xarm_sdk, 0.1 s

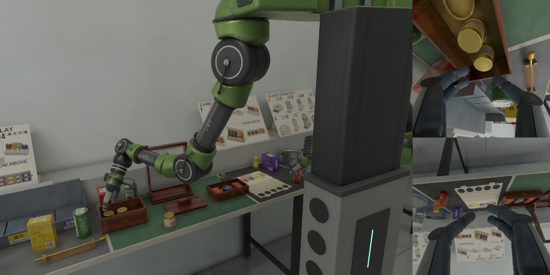R 328 -200 166, 70 4 -71, -6 100 0, 20, tips 0 -19 146, 12 18 147, -12 18 147. L 541 573 105, 23 31 -92, -88 47 -6, 42, tips 0 30 145, 12 -29 146, -12 -29 146. Base. Camera -577 626 664, 88 -39 -27, -42 -91 -4
right.set_servo_cartesian([328.5, -200.2, 166.2, -179.8, 44.8, -176.3])
right.set_gripper_position(136)
right.move_thumb(0.0, -19.2, 145.5)
right.move_index(11.5, 18.1, 146.7)
right.move_middle(-11.5, 18.1, 146.7)
left.set_servo_cartesian([540.9, 572.9, 104.8, -176.1, 22.7, -116.6])
left.set_gripper_position(281)
left.move_thumb(0.0, 29.8, 144.8)
left.move_index(11.5, -29.2, 146.4)
left.move_middle(-11.5, -28.9, 146.3)
base.move(0.0, 0.0, 0.0)

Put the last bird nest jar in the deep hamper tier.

right.set_servo_cartesian([328.2, -200.3, 166.4, -179.9, 44.8, -176.3])
right.set_gripper_position(137)
right.move_thumb(0.0, -19.3, 145.0)
right.move_index(11.5, 18.0, 146.8)
right.move_middle(-11.5, 18.9, 146.7)
left.set_servo_cartesian([533.4, 560.0, 131.0, -159.2, 28.4, -98.7])
left.set_gripper_position(288)
left.move_thumb(0.0, 29.4, 144.8)
left.move_middle(-11.5, -29.5, 146.3)
base.move(0.0, 0.1, 0.0)
